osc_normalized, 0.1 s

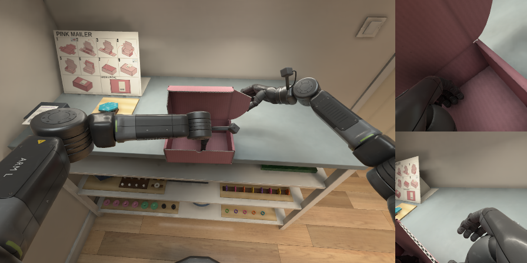R 631 -139 989, -13 78 -61, 99 17 0, 47, tips 15 16 124, 21 78 125, 4 78 125, -12 79 122, -27 81 109. L 530 -3 877, 0 -1 -100, -100 0 0, 61, tips 14 -9 124, 21 -85 125, 4 -83 125, -13 -85 122, -28 -87 110. Base. Head 2 45. Camera 83 2 1409, 69 3 -72, 4 -100 0

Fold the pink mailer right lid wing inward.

[-0.055, 0.023, 0.005, 0.000, 0.000, 0.000, 0.00, 0.000, 0.000, 0.000, 0.000, 0.000, 0.000, 0.000, 0.000, 0.000, 0.000, 0.000, 0.000, 0.000, 0.000, 0.000, 0.000, 0.000, 0.000, 0.000, 0.000, 0.000, 0.04, -0.001, 0.012, 0.000, 0.000, -0.006, 0.000, 0.000, 0.000, 0.000, 0.000, 0.000, 0.000, 0.000, 0.000, 0.000, 0.000, 0.000, 0.000, 0.000, 0.000]
